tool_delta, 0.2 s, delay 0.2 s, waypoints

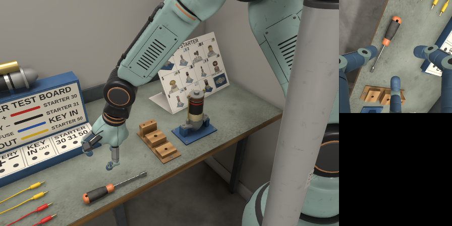R -192 543 540, -32 94 8, -49 -24 84, 62, tips 0 -39 147, 34 20 147, -34 19 146. Base. Camera 744, 0 59 81, 100 1 0

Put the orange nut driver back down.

R497497438490509500501t500499500i500500500m500500500 B500500500
